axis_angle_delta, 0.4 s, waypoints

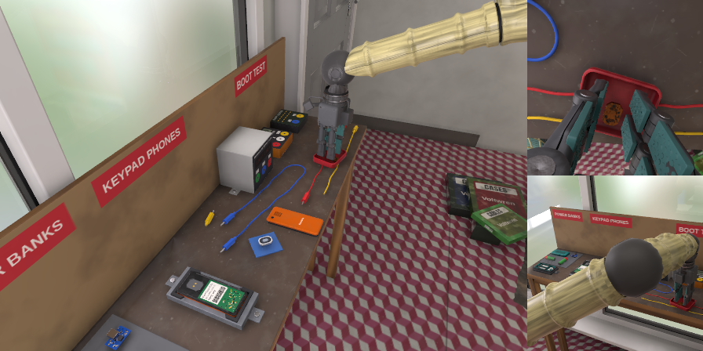R 742 -552 815, 0 1 -100, -9 -100 -1, 28. Camera 458 254 1343, 43 -68 -59, -85 -52 -2

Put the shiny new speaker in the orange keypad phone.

position: -0.1 15.2 2.2; rotation: -0.01 0.00 1.00 24.8; gripper: 5.8
